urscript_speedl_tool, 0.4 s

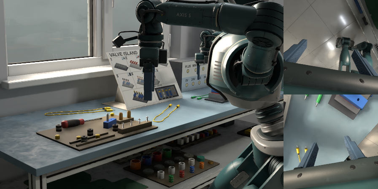R 328 335 2036, 1 100 1, 100 -1 -2, 64. L 23 216 1072, 0 100 0, 8 0 100, 110. Base. Camera 475, 0 21 98, 100 -1 0

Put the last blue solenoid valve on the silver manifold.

speedl(in_tool([-0.204, -0.213, -0.004, 0.01, 0.00, -1.23]), a=5) # right
rq_move(129) # right
speedl(in_tool([0.000, 0.000, 0.000, 0.00, 0.00, 0.00]), a=5) # left
rq_move(0) # left
set_base([0.000, 0.000, 0.000])
